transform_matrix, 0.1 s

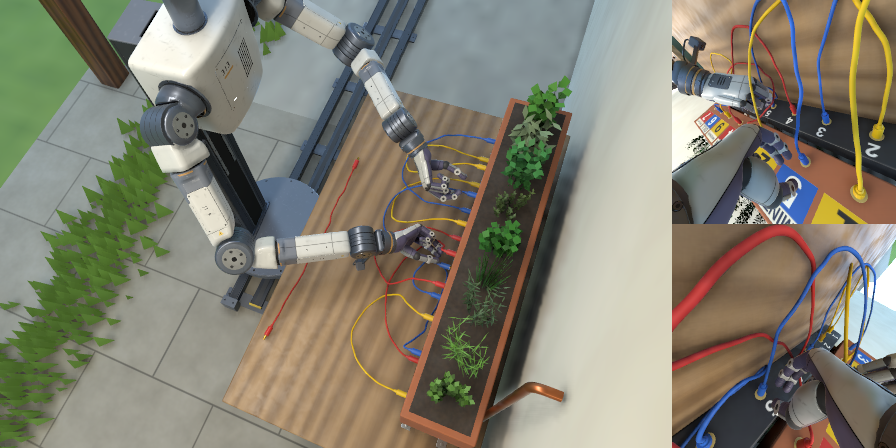R 696 -190 63, 95 -15 -26, 4 91 -41, 15, tips 15 32 124, 24 62 125, 7 62 125, -10 40 66, -21 39 59. L 707 -18 168, 99 4 -16, 6 83 55, 27, tips 15 -26 124, 24 -68 125, 6 -68 125, -10 -40 66, -21 -39 59. Base. Camera 746 -736 1422, -23 37 -90, 94 32 -10
right matrix: -0.297 0.038 0.954 0.696 -0.379 0.912 -0.154 -0.190 -0.877 -0.408 -0.256 0.063; gripper: 0.015; thumb: 0.015 0.032 0.124; index: 0.024 0.062 0.125; middle: 0.007 0.062 0.125; ring: -0.010 0.040 0.066; little: -0.021 0.039 0.059
left matrix: -0.158 0.057 0.986 0.707 0.551 0.833 0.040 -0.018 -0.819 0.550 -0.163 0.168; gripper: 0.027; thumb: 0.015 -0.026 0.124; index: 0.024 -0.068 0.125; middle: 0.006 -0.068 0.125; ring: -0.010 -0.040 0.066; little: -0.021 -0.039 0.059
base: 0.000 0.000 0.000

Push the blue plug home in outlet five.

right matrix: -0.275 0.039 0.961 0.695 -0.427 0.890 -0.158 -0.188 -0.862 -0.453 -0.228 0.062; gripper: 0.016; index: 0.024 0.063 0.125; middle: 0.007 0.063 0.125
left ring: -0.010 -0.041 0.066
